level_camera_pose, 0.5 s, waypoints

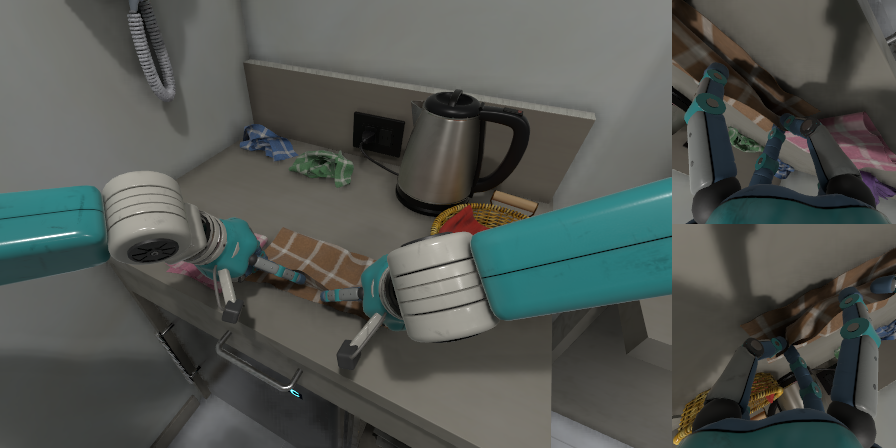R 62 370 273, -8 82 57, -6 -57 82, 0, tips 0 -6 123, 75 0 122, 0 8 123, -75 0 122. L -121 374 337, 27 83 49, -39 56 -73, 0, tips 0 3 124, 76 0 121, 0 -4 127, -75 0 122. Base. Head 13 41. Camera 531, 0 66 75, 100 0 0
R515592318492582557494443582000t500500500i500500500m500500500r500500500 L470593334527583549461556427000t500500500i500500500m500500500r500500500 B500500500 E500500

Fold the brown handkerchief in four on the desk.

R515594317495582557492443582000t500508495m500487492r499500500 L469595333527582550461557428000t500481487m500533478 E501500
